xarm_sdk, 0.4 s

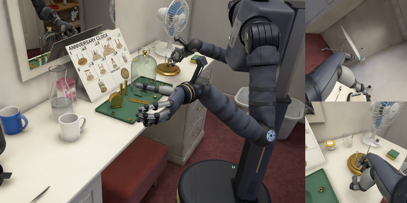R 381 -359 97, 49 5 -87, 16 -99 4, 18, tips 17 24 107, 17 69 108, 6 44 74, -10 40 66, -21 39 59. L 447 562 379, 97 20 12, 19 -98 10, 96, tips 15 12 123, 21 -106 124, 4 -106 125, -13 -107 122, -28 -104 102. Camera 373 1229 762, 5 -86 -51, -99 -9 5
right.set_servo_cartesian([381.0, -359.0, 97.4, 177.6, -29.5, 10.5])
right.set_gripper_position(157)
right.move_thumb(17.0, 23.8, 106.6)
right.move_index(17.2, 69.3, 107.8)
right.move_middle(6.0, 43.7, 74.2)
right.move_ring(-9.7, 40.4, 66.0)
right.move_little(-21.2, 39.1, 59.4)
left.set_servo_cartesian([447.1, 562.0, 379.1, 41.3, -80.9, 150.3])
left.set_gripper_position(850)
left.move_thumb(15.0, 12.0, 123.1)
left.move_index(21.1, -105.7, 124.2)
left.move_middle(4.0, -106.2, 125.3)
left.move_ring(-12.6, -106.9, 121.5)
left.move_little(-28.2, -104.4, 102.2)

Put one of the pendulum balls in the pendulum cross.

right.set_servo_cartesian([390.4, -328.2, 94.4, 178.7, -28.1, 26.3])
right.set_gripper_position(133)
right.move_thumb(16.9, 26.4, 106.5)
right.move_index(17.6, 67.1, 107.8)
right.move_middle(5.7, 43.9, 73.4)
right.move_ring(-9.7, 39.7, 65.3)
right.move_little(-20.7, 38.4, 58.8)
left.set_servo_cartesian([447.2, 562.0, 379.4, 41.3, -81.0, 150.3])
